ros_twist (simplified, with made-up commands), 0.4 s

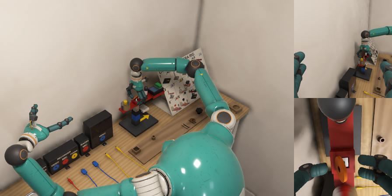R 554 -190 190, -1 4 -100, -100 1 1, 46, tips 0 -32 129, 12 31 131, -12 31 131. L 467 343 469, 50 -87 -7, -87 -49 -11, 126, tips 0 75 145, 12 -74 147, -12 -74 147. Base. Camera -445 738 1297, 55 -56 -62, -70 -71 2

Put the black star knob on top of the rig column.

right_twist: {linear: {x: 0.002, y: -0.005, z: 0.101}, angular: {x: 0.00, y: 0.00, z: 0.00}}
right_gripper: {position: 0.045}
right_thumb: {thumb_x: 0.000, thumb_y: 0.000, thumb_z: 0.000}
right_index: {index_x: 0.000, index_y: 0.000, index_z: 0.000}
right_middle: {middle_x: 0.000, middle_y: 0.000, middle_z: 0.000}
left_twist: {linear: {x: 0.000, y: 0.000, z: 0.000}, angular: {x: 0.00, y: 0.00, z: 0.00}}
left_gripper: {position: 0.126}
left_thumb: {thumb_x: 0.000, thumb_y: 0.000, thumb_z: 0.000}
left_index: {index_x: 0.000, index_y: 0.000, index_z: 0.000}
left_middle: {middle_x: 0.000, middle_y: 0.000, middle_z: 0.000}
cmd_vel: {linear: {x: 0.000, y: 0.000}, angular: {z: 0.000}}
